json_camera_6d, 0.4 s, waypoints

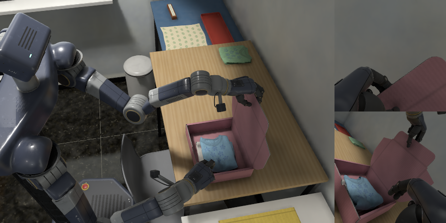R 123 233 1056, 28 34 90, 61 -78 11, 82, tips 15 -2 124, 24 95 126, 6 95 126, -10 40 66, -21 39 60. L 316 -36 1077, 52 47 71, -84 44 32, 17, tips 15 -30 124, 24 -60 126, 6 -64 125, -10 -41 66, -22 -39 60. Base. Camera 1996, -1 -63 -78
{"right": {"position": [0.123, 0.233, 1.056], "rotation": [-0.739, -0.517, 0.432, 0.611, -0.784, 0.106], "gripper": 0.082, "thumb": [0.015, -0.002, 0.124], "index": [0.024, 0.095, 0.126], "middle": [0.006, 0.095, 0.126], "ring": [-0.010, 0.040, 0.066], "little": [-0.021, 0.039, 0.060]}, "left": {"position": [0.316, -0.036, 1.077], "rotation": [0.166, 0.764, -0.624, -0.837, 0.444, 0.321], "gripper": 0.017, "thumb": [0.015, -0.030, 0.124], "index": [0.024, -0.060, 0.126], "middle": [0.006, -0.064, 0.125], "ring": [-0.010, -0.041, 0.066], "little": [-0.022, -0.039, 0.060]}, "base": [0.000, 0.000, 0.000]}

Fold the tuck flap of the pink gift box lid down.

{"right": {"position": [0.123, 0.233, 1.056], "rotation": [-0.739, -0.517, 0.432, 0.611, -0.784, 0.106], "gripper": 0.082, "thumb": [0.016, -0.001, 0.125], "index": [0.024, 0.096, 0.125], "middle": [0.006, 0.095, 0.126], "ring": [-0.010, 0.040, 0.066], "little": [-0.021, 0.039, 0.060]}, "left": {"position": [0.316, -0.036, 1.077], "rotation": [0.166, 0.764, -0.624, -0.837, 0.444, 0.321], "gripper": 0.003, "thumb": [0.015, -0.037, 0.124], "index": [0.023, -0.051, 0.126], "middle": [0.006, -0.057, 0.126], "ring": [-0.010, -0.040, 0.066], "little": [-0.022, -0.039, 0.059]}, "base": [0.000, 0.000, 0.000]}
